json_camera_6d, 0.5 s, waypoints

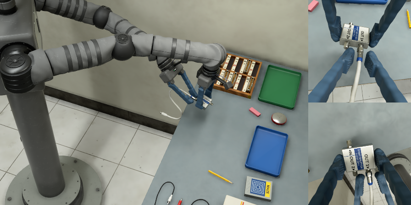R 203 -11 1797, -6 66 75, -56 60 -57, 54. L 155 -19 1812, 61 77 20, -56 59 -58, 21. Camera 2241, 2 -67 -74
{"right": {"position": [0.203, -0.011, 1.797], "rotation": [0.828, 0.451, -0.333, -0.558, 0.605, -0.569], "gripper": 0.054}, "left": {"position": [0.155, -0.019, 1.812], "rotation": [0.561, -0.239, -0.793, -0.563, 0.592, -0.577], "gripper": 0.021}}

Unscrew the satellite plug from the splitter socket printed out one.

{"right": {"position": [0.203, -0.011, 1.796], "rotation": [0.828, 0.451, -0.332, -0.558, 0.605, -0.568], "gripper": 0.044}, "left": {"position": [0.160, -0.021, 1.810], "rotation": [0.017, 0.555, -0.832, -0.387, 0.771, 0.506], "gripper": 0.021}}
